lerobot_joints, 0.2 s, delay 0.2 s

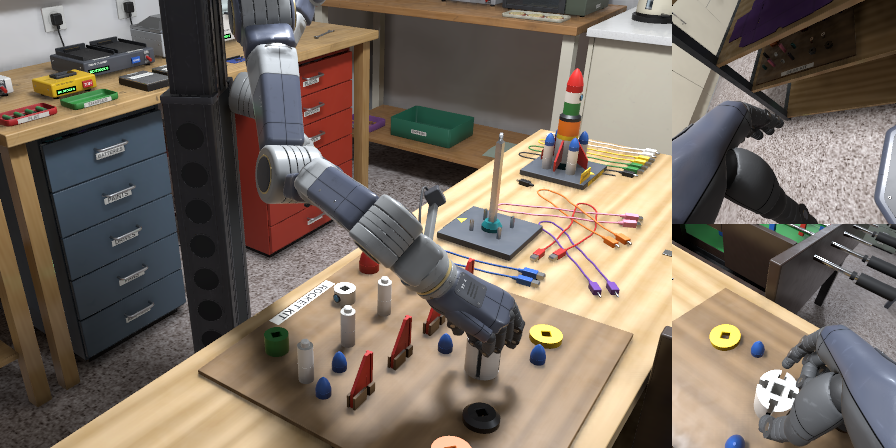R joints 67 49 -15 45 51 -78 -35, 461 -600 870, 11 39 -91, 96 -29 -1, 38, tips 15 11 125, 15 83 125, 6 44 74, -10 40 67, -21 39 60. L joints 66 -41 18 94 58 -62 -112, 124 253 652, 0 0 -100, -100 0 0, 96, tips 15 12 123, 21 -106 124, 4 -106 125, -13 -107 122, -28 -104 102. Torso joints 608. Base. Camera 360 -1380 1428, -12 88 -45, 99 13 -1
{"right_j1.pos": 67.5, "right_j2.pos": 49.3, "right_j3.pos": -14.8, "right_j4.pos": 45.1, "right_j5.pos": 51.4, "right_j6.pos": -78.0, "right_j7.pos": -35.0, "right_grip.pos": 39, "right_thumb_x.pos": 15.2, "right_thumb_y.pos": 10.6, "right_thumb_z.pos": 124.5, "right_index_x.pos": 15.2, "right_index_y.pos": 83.2, "right_index_z.pos": 125.4, "right_middle_x.pos": 6.0, "right_middle_y.pos": 43.7, "right_middle_z.pos": 73.9, "right_ring_x.pos": -9.8, "right_ring_y.pos": 40.1, "right_ring_z.pos": 66.6, "right_little_x.pos": -21.1, "right_little_y.pos": 39.2, "right_little_z.pos": 59.6, "left_j1.pos": 66.2, "left_j2.pos": -41.3, "left_j3.pos": 18.4, "left_j4.pos": 93.7, "left_j5.pos": 57.6, "left_j6.pos": -62.1, "left_j7.pos": -112.4, "left_grip.pos": 100, "left_thumb_x.pos": 15.1, "left_thumb_y.pos": 12.0, "left_thumb_z.pos": 123.1, "left_index_x.pos": 21.1, "left_index_y.pos": -105.7, "left_index_z.pos": 124.2, "left_middle_x.pos": 4.0, "left_middle_y.pos": -106.2, "left_middle_z.pos": 125.3, "left_ring_x.pos": -12.6, "left_ring_y.pos": -106.9, "left_ring_z.pos": 121.5, "left_little_x.pos": -28.2, "left_little_y.pos": -104.4, "left_little_z.pos": 102.2, "t1.pos": 608.0, "forward.pos": 0.0, "left.pos": 0.0, "turn_left.pos": 0.0}

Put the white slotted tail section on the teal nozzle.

{"right_j1.pos": 67.1, "right_j2.pos": 48.9, "right_j3.pos": -14.6, "right_j4.pos": 43.5, "right_j5.pos": 51.4, "right_j6.pos": -76.4, "right_j7.pos": -36.4, "right_grip.pos": 39, "right_thumb_x.pos": 15.2, "right_thumb_y.pos": 10.5, "right_thumb_z.pos": 124.5, "right_index_x.pos": 15.2, "right_index_y.pos": 82.8, "right_index_z.pos": 125.3, "right_middle_x.pos": 6.0, "right_middle_y.pos": 43.7, "right_middle_z.pos": 74.0, "right_ring_x.pos": -9.9, "right_ring_y.pos": 40.2, "right_ring_z.pos": 66.7, "right_little_x.pos": -21.1, "right_little_y.pos": 39.5, "right_little_z.pos": 60.0, "left_j1.pos": 66.2, "left_j2.pos": -41.3, "left_j3.pos": 18.4, "left_j4.pos": 93.7, "left_j5.pos": 57.6, "left_j6.pos": -62.1, "left_j7.pos": -112.4, "left_grip.pos": 100, "left_thumb_x.pos": 15.0, "left_thumb_y.pos": 12.0, "left_thumb_z.pos": 123.1, "left_index_x.pos": 21.1, "left_index_y.pos": -105.7, "left_index_z.pos": 124.2, "left_middle_x.pos": 4.0, "left_middle_y.pos": -106.2, "left_middle_z.pos": 125.3, "left_ring_x.pos": -12.6, "left_ring_y.pos": -106.9, "left_ring_z.pos": 121.5, "left_little_x.pos": -28.2, "left_little_y.pos": -104.4, "left_little_z.pos": 102.2, "t1.pos": 608.0, "forward.pos": 0.1, "left.pos": 0.0, "turn_left.pos": 0.0}
